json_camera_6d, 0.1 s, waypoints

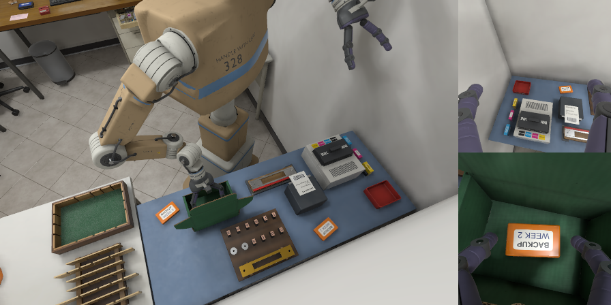R -71 205 915, 28 83 48, -86 44 -27, 92, tips 0 -55 146, 0 54 147. L 389 -270 647, 46 89 6, -84 46 -28, 126, tips 0 75 146, 0 -74 147. Base. Camera 941, 0 -52 -85
{"right": {"position": [-0.071, 0.205, 0.915], "rotation": [0.436, 0.340, -0.833, -0.857, 0.440, -0.269], "gripper": 0.092, "thumb": [0.000, -0.055, 0.146], "index": [0.000, 0.054, 0.147]}, "left": {"position": [0.389, -0.270, 0.647], "rotation": [0.272, -0.081, -0.959, -0.844, 0.458, -0.278], "gripper": 0.126, "thumb": [0.000, 0.075, 0.146], "index": [0.000, -0.074, 0.147]}, "base": [0.000, 0.000, 0.000]}

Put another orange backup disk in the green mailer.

{"right": {"position": [-0.072, 0.169, 0.862], "rotation": [0.445, 0.333, -0.831, -0.850, 0.450, -0.275], "gripper": 0.091, "thumb": [0.000, -0.055, 0.146], "index": [0.000, 0.054, 0.147]}, "left": {"position": [0.388, -0.270, 0.646], "rotation": [0.272, -0.082, -0.959, -0.845, 0.457, -0.278], "gripper": 0.126, "thumb": [0.000, 0.075, 0.146], "index": [0.000, -0.074, 0.147]}, "base": [0.000, 0.000, 0.000]}
